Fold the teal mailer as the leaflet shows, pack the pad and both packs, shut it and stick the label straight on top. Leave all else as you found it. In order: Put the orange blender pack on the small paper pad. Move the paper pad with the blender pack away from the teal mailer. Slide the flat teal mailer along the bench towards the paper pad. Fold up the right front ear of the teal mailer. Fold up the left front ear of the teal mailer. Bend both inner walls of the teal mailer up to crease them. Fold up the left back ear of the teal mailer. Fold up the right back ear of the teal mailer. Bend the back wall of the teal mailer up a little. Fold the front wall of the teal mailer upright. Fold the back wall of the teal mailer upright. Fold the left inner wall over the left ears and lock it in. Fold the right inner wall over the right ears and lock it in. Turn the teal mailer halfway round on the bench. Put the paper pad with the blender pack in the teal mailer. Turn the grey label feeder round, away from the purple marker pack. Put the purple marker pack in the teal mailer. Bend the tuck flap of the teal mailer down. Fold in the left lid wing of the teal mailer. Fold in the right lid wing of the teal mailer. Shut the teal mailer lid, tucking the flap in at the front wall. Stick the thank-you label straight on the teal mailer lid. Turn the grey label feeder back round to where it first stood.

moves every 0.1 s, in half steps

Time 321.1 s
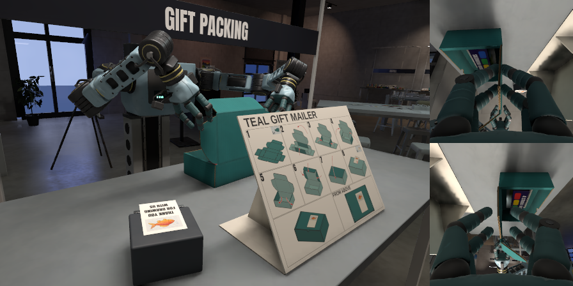C515 R492538434546583532435506576027t519479631i519522631m481522631r481479631e408527453 L553545487461583459565493424000t519504630i519492631m481492629r481504629e555518581

R523540520t500505500i500496500m500495500r500505500 Lt500472481i500545457
R516528516t500505500i500496500m500495500r500505500
R507514510t500505500i500496500m500495500r500505500
Rt500505500i500496500m500495500r500505500
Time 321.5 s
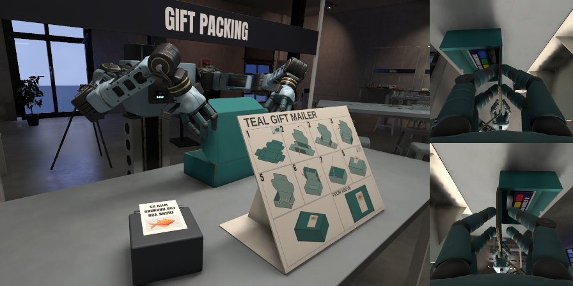C515 R496545437546583532435507575016t519485631i519518631m481516631r481484631e409530454 L554545487461583459565493424000t519504630i519492631m481492629r481504629e555518581

Rt500505500i500496500m500495500r500505500
Rt500501500i500496500m500495500r500505500
Rt500499500i500496500m500495500r500505500
Ri500496500m500495500r500503500 Li500545455m500538466
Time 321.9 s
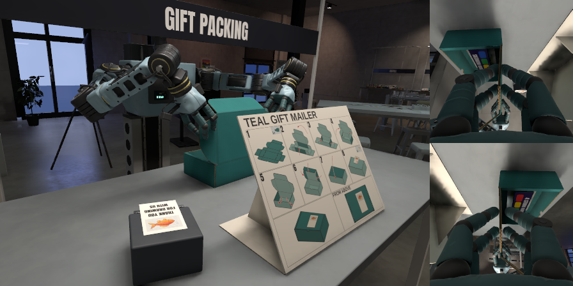C515 R496545438546583532435507576008t519489631i519513631m481510631r481490631e409531454 L553545487461583459565493424000t519504630i519492631m481492629r481504629e555518581

Ri500496500m500495500r500499500
Ri500496501m500496500r500499500
Rt500507498i500492497m500491496r500511496 Li500544456
R498500501500504500500t500520490i500475485m500474483r500530483 L497498502500498500500e500494500
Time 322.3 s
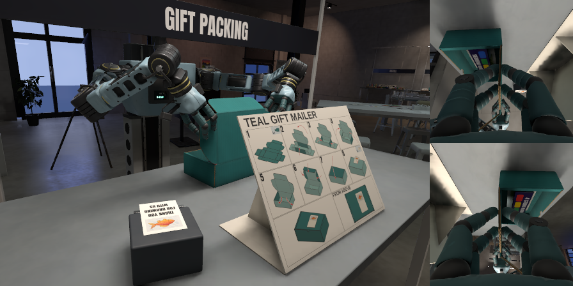C515 R496545438546583532435507576002t519489631i519507631m481506631r481490632e409531454 L554545487461583459565493424000t519504630i519492631m481492629r481504629e555518581

R494500506500516500500t500529481i500463469m500461466r500542466 L494498506498484501500e503498519
R492500510502528499500t500529479i500462465m500458459r500544460 L491498508498472501500e506496534
R491498511501526497500t500528480r500543461e469508497 L491498511498474501500
Rt500527481 L493498507498484501500
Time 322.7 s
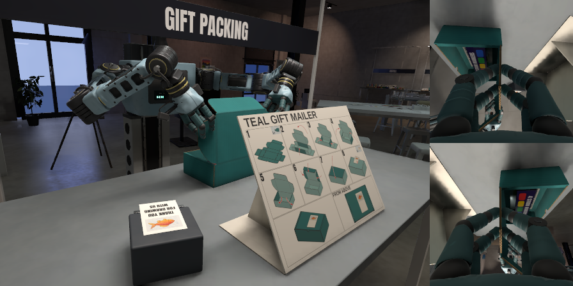C515 R496546439550582527444507583000t519493629i519505629m481505630r481493631e405533454 L553545487466582455573493432000t519504630i519492631m481492629r481504629e556518586

Rm500459460
Ri500463466
hold
R498498504500506500500 L498498504499496498500
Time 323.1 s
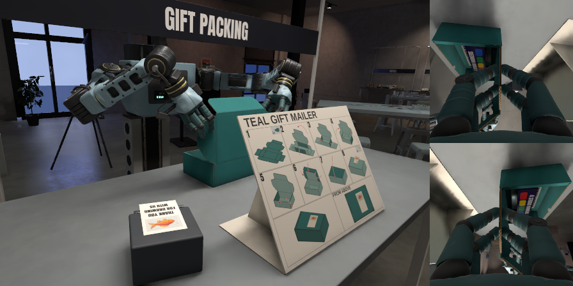C515 R495546439551582526446507584000t519493629i519505629m481505630r481493631e404532454 L553545487467582454575493434000t519504630i519492631m481492629r481504629e556518586

R492500513499532498500 L488500511497470499500
R486502526499562496500 L476500518493438500500
R482502538502588492500 L465502523489412502500
R485502546502598489500 L457502522488402503500
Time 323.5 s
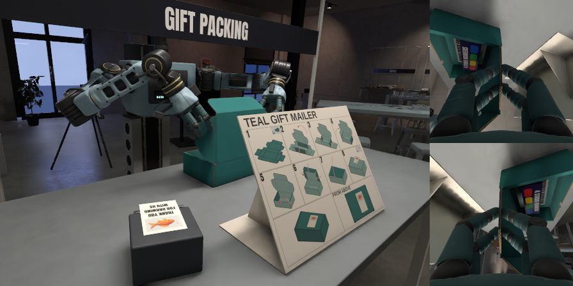C515 R494546441558581510472508596000t519493629i519505629m481505630r481493631e395535454 L550546489482581444590491458000t519505630i519493630m481492629r481504629e557518595

R492502546503604486500 L454504514487398506500
R500504543503604486500 L456504506486396507500
R507504543505600487500 L457504500486398507500
R511504538504596485500 L461504495486402507500
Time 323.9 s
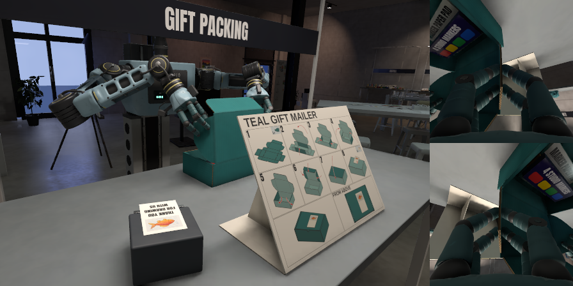C515 R493547447560577478526508596000t519493629i519505629m481505630r481493631e392537455 L544546491512577438599492510000t519505630i519493630m481492629r481504629e557517597

R513502534504588485500 L464502490486412507500
R513502530503578486500i500464467m500459459 L469502490484422506500
R511502527501564487500 L473502492485436503500r500463467
R507504524498550487500 L476504497484450498500
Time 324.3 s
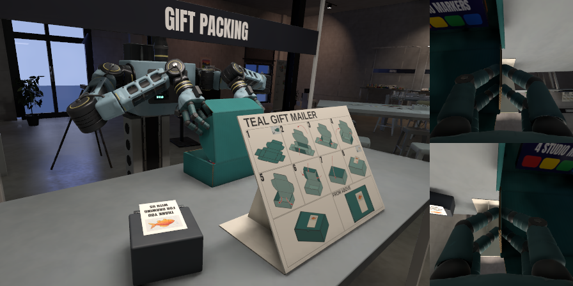C515 R495547452548573452569502572000t519493629i519504629m481505630r481493631e405540456 L539547490540574445582498557000t519505630i519493630m481492629r481504629e556518583

R500508524492534484500 L479508505481464493500
R494512523488522482500 L479512512479478490500
R489514519486510483500 L483512514481488489500e498510497
R490514517486504486500 L486512514482496488500e502506506
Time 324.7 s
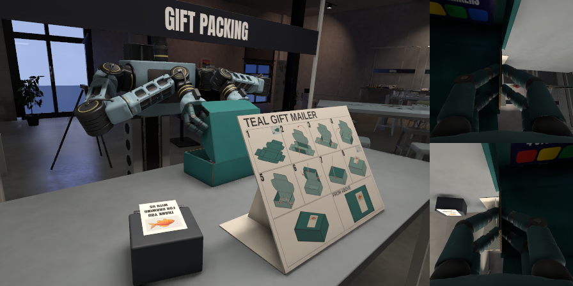C515 R495549456544565438583497556000t519493629i519505629m481505630r481493631e408543458 L536549491554565447568503573000t519505630i519493630m481492629r481504629e555520578

R485522520478502481500 L483520518478498481500
R477534527468500474500 L479532526468500471500
R472542531460500466500 L472542531459500465500
R471548532458500463500 L472546531455500462500
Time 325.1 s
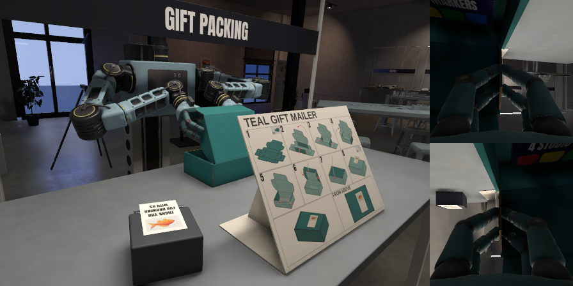C515 R492553459552547428582495556000t519493629i519505629m481505630r481493631e401547459 L533553494563547438568505573000t519505630i519493630m481492629r481504629e555524580

R476550528458500463500 L473548528454500464500
R480552523459500465500 L478548525458500466500
R483546518465498470500t500527482i500464468m500459460r500543460 L483542518463500470500
R487538513472498476500 L487534513472500476500
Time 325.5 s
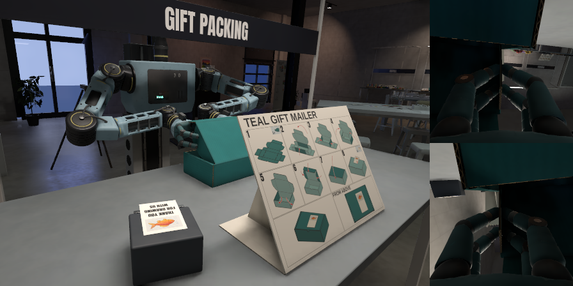C515 R488560463558517421581492558000t519493629i519505629m481505630r481493631e394553463 L529561498569518430570509571000t519505630i519493630m481492629r481504629e552533579

R492524510 L491518508482500483500
R496512505493500493500 L495508503
L498500501496500498500
hold
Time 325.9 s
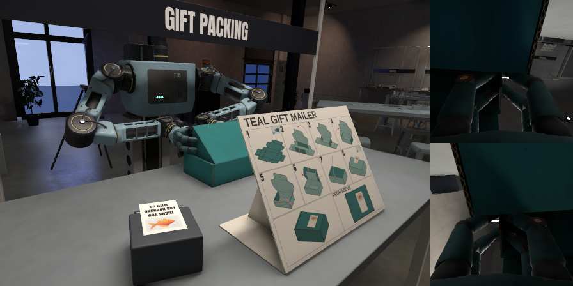C515 R488563464560507420580491559000t519493629i519505629m481505630r481493631e393555464 L529563499570507429570509570000t519505630i519493630m481492629r481504629e551536578

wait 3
L497496499
hold
Rt500526482i500464469m500459458r500543459
hold
hold
R497498499499498503500t500514493i500479487m500474483r500526484
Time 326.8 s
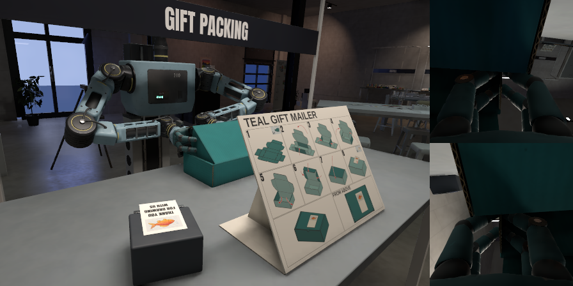C515 R488563464560507420580491559000t519493629i519505629m481505630r481493631e393555464 L529563499570508429570510571000t519505630i519493630m481492629r481504629e551536577

R498498497500498507500t500501500i500501500m500500501r500501500
R498498497497496509500t500498500i500502500m500502500r500498500
R498498497496494508500t500500499i500501500m500500499r500499500
R496500498t500498499i500501499m500501499r500498499
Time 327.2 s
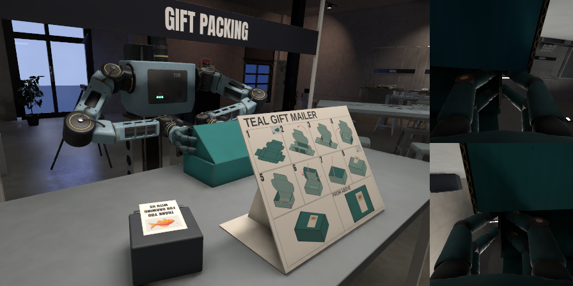C515 R487563463561509421579495561001t519490630i519507629m481507631r481490631e391554463 L529563499570508429570510571000t519505630i519493630m481492629r481504629e551536577

R494498502t500497500i500504500m500505500r500495500
R489498512t500489501i500511501m500515500r500488500 L498498501
R480496521t500488501i500512502m500513500r500490500
R471496529t500491501m500509500r500494500
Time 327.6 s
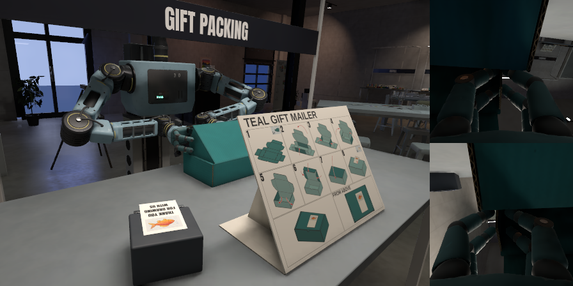C515 R486563465562509422579496562018t519480630i519515630m481517631r481481631e390553463 L529563499570508429570510570000t519505630i519493630m481492629r481504629e551536578

R466494532t500499501m500503500
R464494532502500503500e487496502
R457496522503502505500t500501500i500503500m500501500r500499500
R443498495493514504500
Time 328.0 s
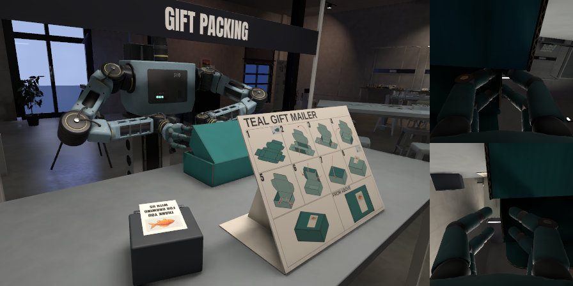C515 R481562469562510422578496562024t519479631i519519631m481520631r481480631e387553464 L529563499570508429570509570000t519505630i519493630m481492629r481504629e551536577

R432502464483528507500
R445500429493542519500r500499500
R466496407518546531500
R492480402551536540500
